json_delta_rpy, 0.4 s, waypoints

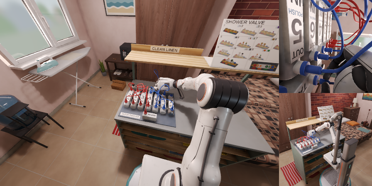R 759 160 958, 74 32 -59, -36 93 5, 0, tips 22 52 155, 27 79 157, 9 64 89, -14 61 79, -32 59 72. Base. Head 14 43. Camera 22 176 1541, 71 17 -69, 23 -97 0

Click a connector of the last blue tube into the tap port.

{"arm": {"position": {"x": -3.4, "y": -1.5, "z": -4.2}, "rotation": {"roll": -0.1, "pitch": -0.2, "yaw": 0.1}, "thumb": {"thumb_x": 4.9, "thumb_y": 21.4, "thumb_z": -11.3}, "index": {"index_x": 4.0, "index_y": -22.0, "index_z": -13.0}, "ring": {"ring_x": -0.1, "ring_y": 0.3, "ring_z": -0.3}, "little": {"little_x": 0.5, "little_y": 0.0, "little_z": 0.0}}, "base": {"forward": -0.2, "left": 0.0, "turn_left": 0.0}}
